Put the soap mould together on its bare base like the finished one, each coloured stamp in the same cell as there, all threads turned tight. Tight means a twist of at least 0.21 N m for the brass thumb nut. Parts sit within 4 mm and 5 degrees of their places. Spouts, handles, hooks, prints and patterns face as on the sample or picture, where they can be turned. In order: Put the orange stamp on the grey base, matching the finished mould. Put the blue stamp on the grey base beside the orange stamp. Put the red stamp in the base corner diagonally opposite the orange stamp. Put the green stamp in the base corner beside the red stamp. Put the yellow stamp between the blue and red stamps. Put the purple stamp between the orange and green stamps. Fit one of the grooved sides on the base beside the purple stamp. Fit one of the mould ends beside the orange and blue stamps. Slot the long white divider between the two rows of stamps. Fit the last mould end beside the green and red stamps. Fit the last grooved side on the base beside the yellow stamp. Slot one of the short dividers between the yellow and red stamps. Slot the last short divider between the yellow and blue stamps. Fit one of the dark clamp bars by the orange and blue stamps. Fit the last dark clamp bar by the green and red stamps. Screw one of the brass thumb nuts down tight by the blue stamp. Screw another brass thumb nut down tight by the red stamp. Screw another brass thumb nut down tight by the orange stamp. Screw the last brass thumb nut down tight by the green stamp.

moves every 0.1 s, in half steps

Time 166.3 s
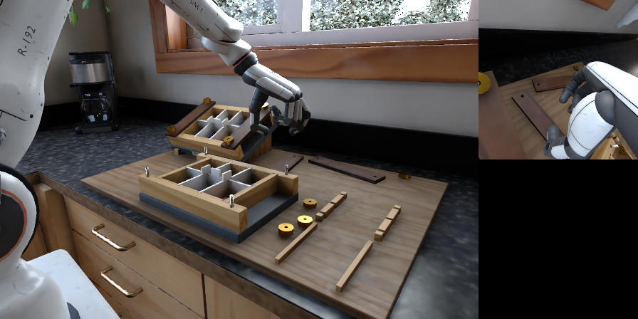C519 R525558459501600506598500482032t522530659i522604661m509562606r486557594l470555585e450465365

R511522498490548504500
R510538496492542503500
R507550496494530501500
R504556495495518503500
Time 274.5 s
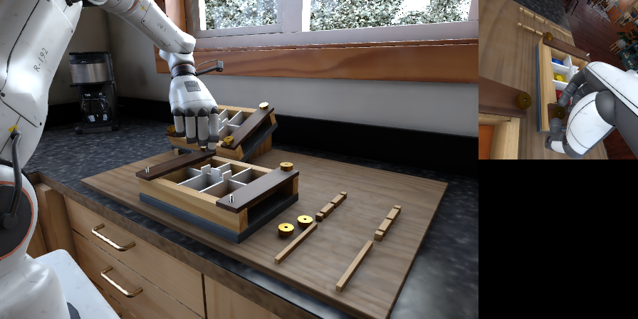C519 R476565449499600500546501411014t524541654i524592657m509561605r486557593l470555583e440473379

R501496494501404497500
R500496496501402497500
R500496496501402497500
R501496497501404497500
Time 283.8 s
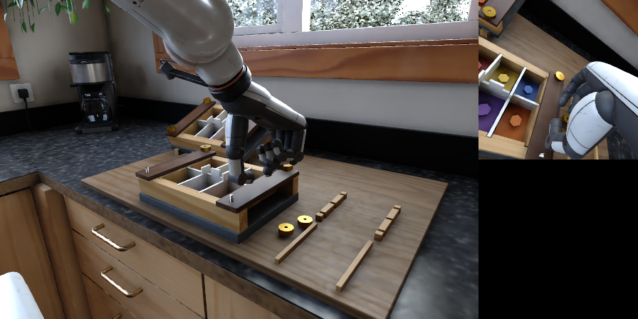C519 R508561388499600500574501568015t524541655i524592657m509562605r486557594l470555585e416449304

R520506478500476500500
R520506478500476500500
R520506478500476500500
R522512475500472500500
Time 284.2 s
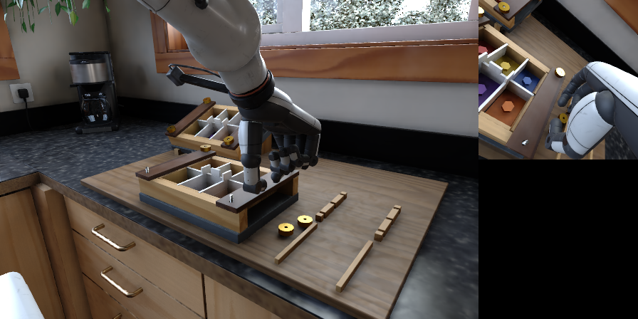C519 R512563383499600500560501580015t524541655i524592657m509562605r486557594l470555585e419449306

R524514474502470499500
R527518471502468499500
R525526473500468500500
R521546477500474500500
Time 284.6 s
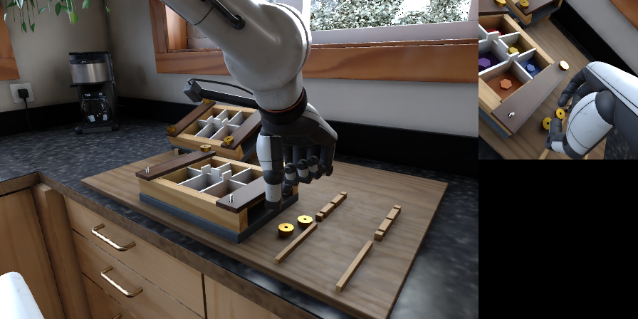C519 R517568378499600500540500592015t524541655i524592657m509562605r486557594l470555585e427450309

R514554484500482500500
R506542491
R501522494500498500500
R498510497
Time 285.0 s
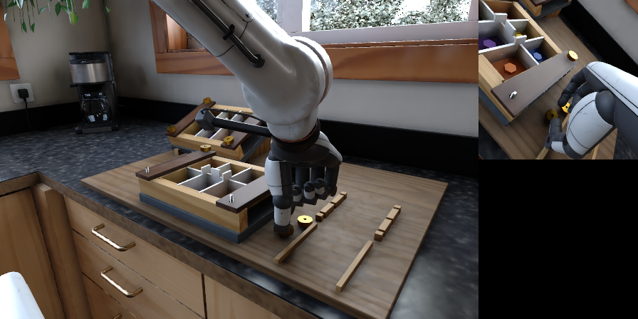C519 R519576376499600500535500594015t524541655i524592657m509562605r486557594l470555585e435451312

hold
hold
hold
R500506500
R500514500
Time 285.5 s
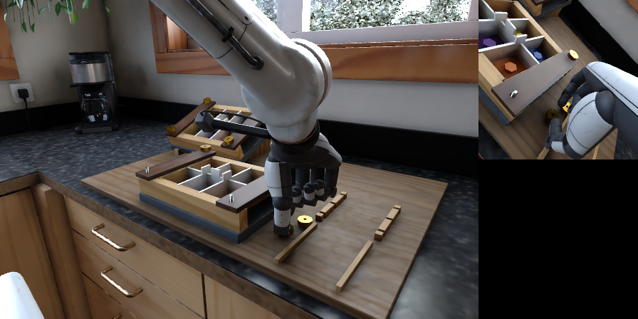C519 R519577376499600500535500594015t524541655i524592657m509562605r486557594l470555585e436451312

R498522501
R500524500
R500520500
R499514498
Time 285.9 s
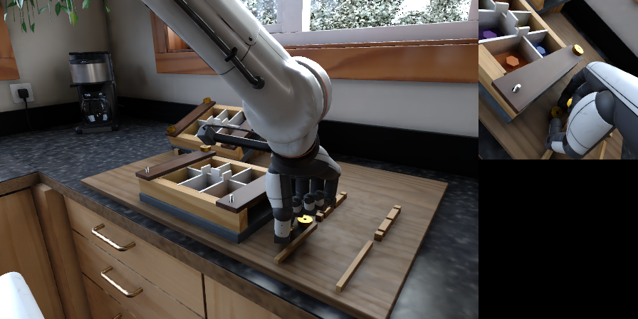C519 R519582377499600500535500594015t524541655i524592657m509562605r486557594l470555585e439452313

hold
Rt501503500i501497500
Rt501506500i501495500
hold
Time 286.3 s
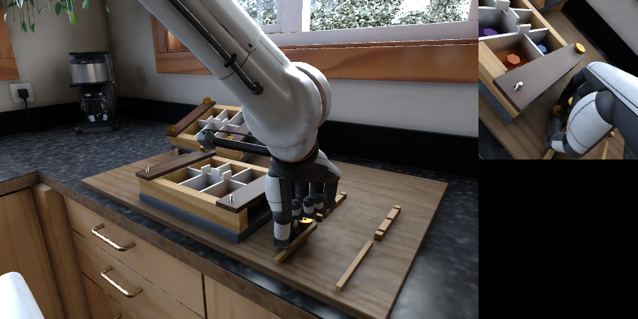C519 R519583377499600500535500594011t524544655i525590657m509562605r486557594l470555585e439452314

Rt500499500i500498500
Rt501504498i501494497m500500499r500500498l500500499
Rt501511494i502487493m500500495r500500496l501500496
Rt502518492i503483491r500500496
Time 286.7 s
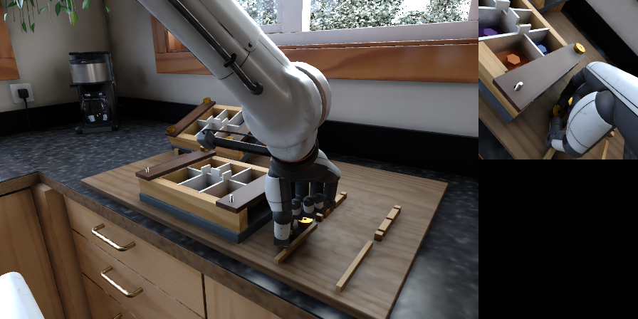C519 R519583377499600500535500594009t525545654i525587656m509562603r486557592l470555583e439452314

R499488498m500500495r500500496l501501496
R499474498t502517494i503484493m500500496r500500496l501501496
R497454499499504498500m500500496r500501496
R493440500500510500500m500500496r500501496l501501497
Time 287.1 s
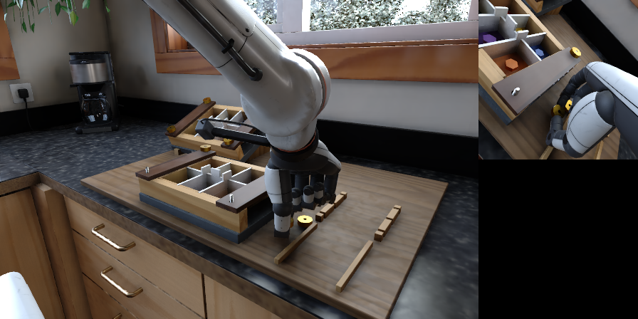C519 R519578377499600500536500593007t524546654i526587656m509562597r486557587l470556578e435451312

R483430499500520500500i502483492m500500496r500501496l500501497
R475432497500530500500m500500496r500501496l500501497
R470448497500534500500t503516493m500500496r500501496l500501497
R472470496500532500500m500501496
